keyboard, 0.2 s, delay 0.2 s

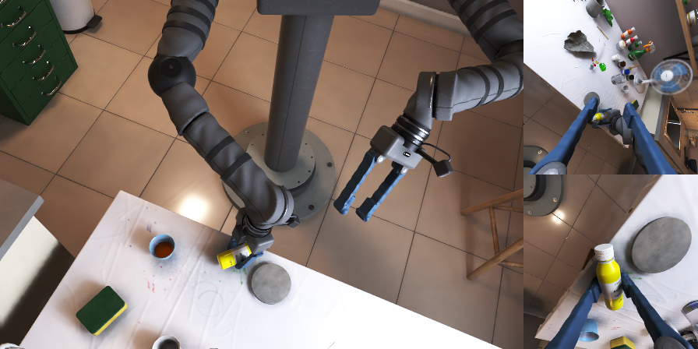R 8 1061 354, -23 97 -11, 42 0 -91, 36. L 225 762 351, -47 68 -57, -79 -61 -7, 51. Camera 1837, 5 88 48, 100 -6 0

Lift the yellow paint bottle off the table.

R> d1 r15 s2 k3 e1 l5 x10 L> a17 f7 s1 i3 e2 l1
